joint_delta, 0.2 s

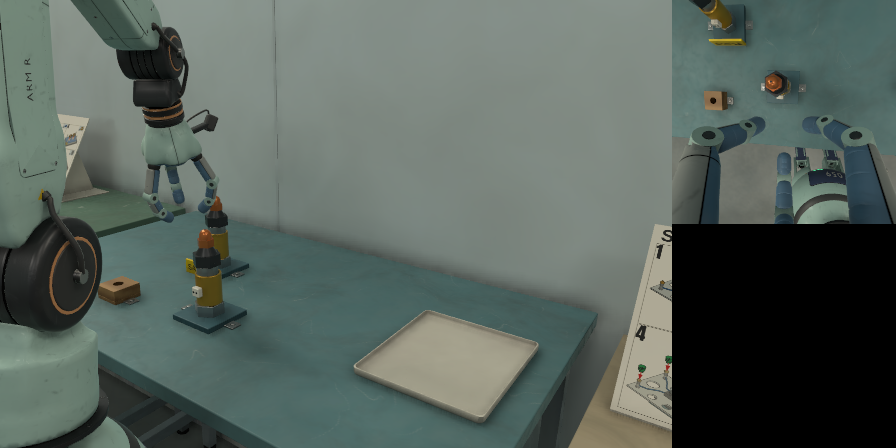R joints -22 -13 131 -5 41 148, 324 125 1096, 24 9 -97, -53 -82 -21, 49, tips 0 -33 146, 28 16 146, -28 17 147. Torso joints 281. Base. Camera -324 -554 1349, 82 48 -30, 51 -86 1

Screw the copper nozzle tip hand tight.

done
